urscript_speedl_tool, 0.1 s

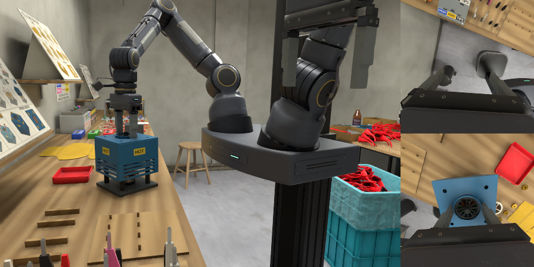R -226 162 914, 0 100 0, -71 0 70, 67. L 171 -6 435, 0 100 0, -47 0 88, 110. Base. Camera 337, 0 17 99, 100 -2 0

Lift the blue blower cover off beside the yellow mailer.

speedl(in_tool([-0.004, -0.005, -0.111, 0.00, 0.00, 0.00]), a=5) # right
rq_move(127) # right
speedl(in_tool([0.000, 0.000, 0.000, 0.00, 0.00, 0.00]), a=5) # left
rq_move(0) # left
set_base([0.000, 0.000, 0.00])
